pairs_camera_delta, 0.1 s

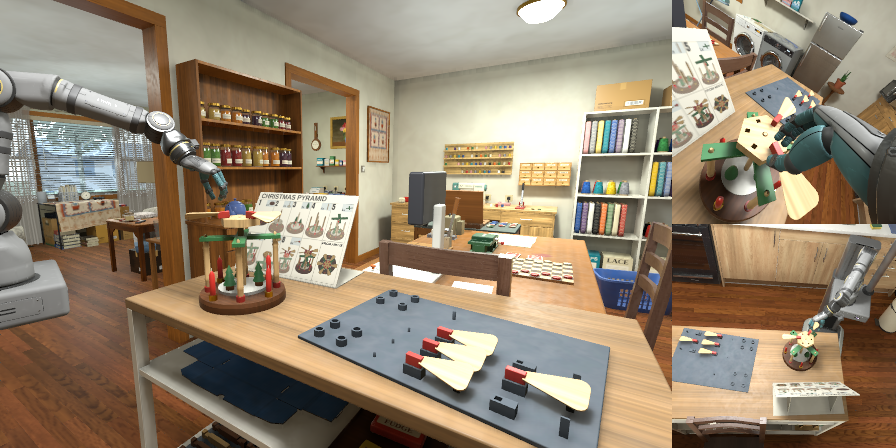R -313 -75 901, 18 89 42, 87 5 -49, 21, tips 12 23 105, 20 56 105, 5 57 106. Base. Camera 1190, 0 -99 -16

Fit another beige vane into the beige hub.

position x=-7 y=-5 z=+6 rotation rx=-1.4 ry=-12.0 rz=-1.2 grip=+1 thumb thumb_x=+0 thumb_y=+0 thumb_z=+0 index index_x=+0 index_y=+0 index_z=+0 middle middle_x=+0 middle_y=+0 middle_z=+0 | base forward=+0 left=+0 turn_left=+0.0
